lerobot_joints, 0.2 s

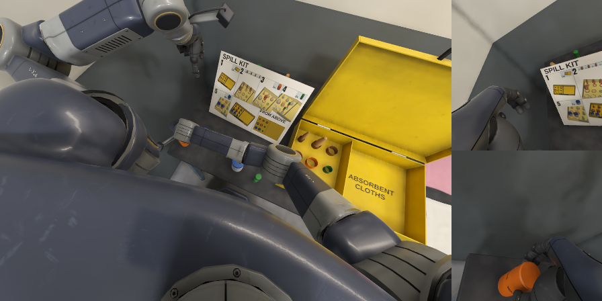R joints -44 51 -63 53 23 -52 37, 281 346 85, 0 0 -100, 47 88 0, 35, tips 15 21 124, 24 72 125, 6 71 125, -9 41 57, -21 40 52. L joints 68 92 -68 123 67 -99 74, 425 281 384, 0 0 -100, -91 -42 0, 66, tips 15 -6 124, 24 -87 125, 7 -87 125, -10 -40 66, -21 -39 60. Torso joints 707. Base. Head 25 69. Camera 84 27 721, 33 15 -93, 42 -91 0
{"right_j1.pos": -44.5, "right_j2.pos": 50.8, "right_j3.pos": -63.5, "right_j4.pos": 52.8, "right_j5.pos": 22.8, "right_j6.pos": -52.0, "right_j7.pos": 36.8, "right_grip.pos": 37, "right_thumb_x.pos": 15.0, "right_thumb_y.pos": 21.1, "right_thumb_z.pos": 124.3, "right_index_x.pos": 23.9, "right_index_y.pos": 71.6, "right_index_z.pos": 125.4, "right_middle_x.pos": 6.4, "right_middle_y.pos": 71.0, "right_middle_z.pos": 124.7, "right_ring_x.pos": -9.5, "right_ring_y.pos": 40.8, "right_ring_z.pos": 57.3, "right_little_x.pos": -21.1, "right_little_y.pos": 40.2, "right_little_z.pos": 52.3, "left_j1.pos": 68.4, "left_j2.pos": 92.0, "left_j3.pos": -68.4, "left_j4.pos": 123.1, "left_j5.pos": 66.7, "left_j6.pos": -98.8, "left_j7.pos": 73.6, "left_grip.pos": 69, "left_thumb_x.pos": 15.0, "left_thumb_y.pos": -6.0, "left_thumb_z.pos": 124.0, "left_index_x.pos": 23.8, "left_index_y.pos": -87.0, "left_index_z.pos": 125.5, "left_middle_x.pos": 6.6, "left_middle_y.pos": -86.8, "left_middle_z.pos": 125.0, "left_ring_x.pos": -9.7, "left_ring_y.pos": -40.0, "left_ring_z.pos": 66.0, "left_little_x.pos": -21.0, "left_little_y.pos": -39.5, "left_little_z.pos": 59.6, "t1.pos": 706.5, "forward.pos": 0.0, "left.pos": 0.0, "turn_left.pos": 0.0, "pan.pos": 25.0, "tilt.pos": 68.7}

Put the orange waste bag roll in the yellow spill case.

{"right_j1.pos": -42.5, "right_j2.pos": 53.5, "right_j3.pos": -64.3, "right_j4.pos": 58.6, "right_j5.pos": 25.0, "right_j6.pos": -57.9, "right_j7.pos": 37.1, "right_grip.pos": 21, "right_thumb_x.pos": 16.2, "right_thumb_y.pos": 37.9, "right_thumb_z.pos": 120.6, "right_index_x.pos": 22.7, "right_index_y.pos": 62.1, "right_index_z.pos": 123.6, "right_middle_x.pos": 6.2, "right_middle_y.pos": 62.4, "right_middle_z.pos": 122.1, "right_ring_x.pos": -10.4, "right_ring_y.pos": 41.4, "right_ring_z.pos": 56.7, "right_little_x.pos": -21.1, "right_little_y.pos": 41.0, "right_little_z.pos": 51.6, "left_j1.pos": 68.5, "left_j2.pos": 91.8, "left_j3.pos": -68.8, "left_j4.pos": 123.2, "left_j5.pos": 66.4, "left_j6.pos": -98.6, "left_j7.pos": 73.7, "left_grip.pos": 69, "left_thumb_x.pos": 15.1, "left_thumb_y.pos": -5.9, "left_thumb_z.pos": 124.0, "left_index_x.pos": 23.8, "left_index_y.pos": -87.2, "left_index_z.pos": 125.5, "left_middle_x.pos": 6.5, "left_middle_y.pos": -87.0, "left_middle_z.pos": 125.0, "left_ring_x.pos": -9.7, "left_ring_y.pos": -39.9, "left_ring_z.pos": 65.1, "left_little_x.pos": -20.8, "left_little_y.pos": -39.5, "left_little_z.pos": 59.7, "t1.pos": 708.4, "forward.pos": 0.1, "left.pos": 0.2, "turn_left.pos": 0.0, "pan.pos": 24.9, "tilt.pos": 68.7}
